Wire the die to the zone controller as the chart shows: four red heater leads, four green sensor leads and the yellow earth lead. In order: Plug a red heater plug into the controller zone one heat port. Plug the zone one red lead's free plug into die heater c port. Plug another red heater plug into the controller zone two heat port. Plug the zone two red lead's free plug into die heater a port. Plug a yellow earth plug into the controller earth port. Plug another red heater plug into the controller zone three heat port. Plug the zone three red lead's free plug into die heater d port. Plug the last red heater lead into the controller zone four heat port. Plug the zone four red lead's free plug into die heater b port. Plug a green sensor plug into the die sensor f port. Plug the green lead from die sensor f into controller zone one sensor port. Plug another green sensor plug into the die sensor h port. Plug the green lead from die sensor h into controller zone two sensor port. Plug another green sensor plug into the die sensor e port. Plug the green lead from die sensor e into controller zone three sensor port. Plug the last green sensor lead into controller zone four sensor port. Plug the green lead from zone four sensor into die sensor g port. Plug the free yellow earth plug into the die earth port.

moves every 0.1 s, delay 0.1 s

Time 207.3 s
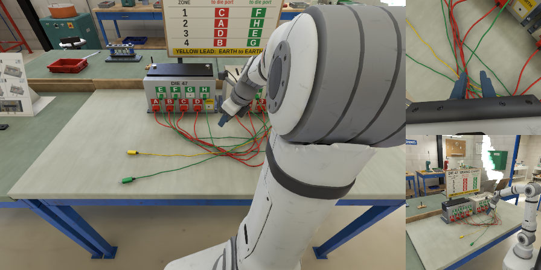C542 R516608382470592523559499581025e526517284

R448506473500482502500
R449506474500482502500
R449506474500482501500
R449507473500482501500
R448507473500482502500
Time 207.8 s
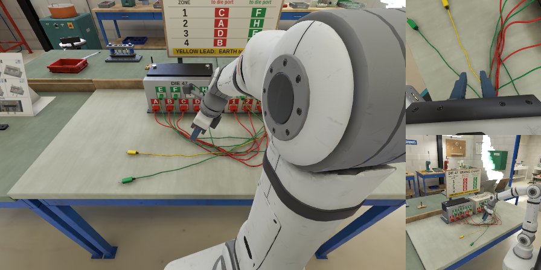C542 R490612368463592513531499595025e525517278

R448507473500482502500
R448506473500482501503
R449506473499483501500
R449506473499483501500
R449506474499482502500
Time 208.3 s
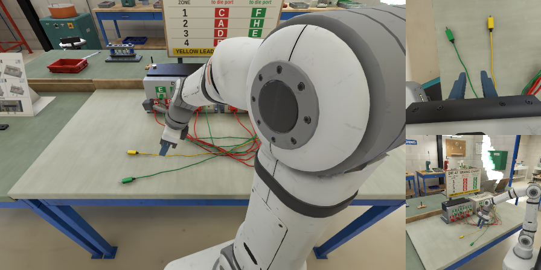C542 R464616354460592500501500600028e523517279

R450507474500482502500
R453509475500484502500
R460512479499487501500
R470515485499490501500
R481515492500494501500
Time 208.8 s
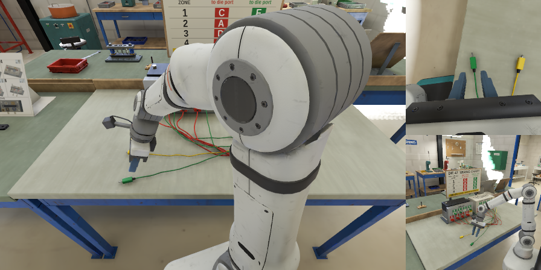C542 R443620342460591490475500597028e515518286

R492513496500497501500
R498508499
R500504501
hold
hold
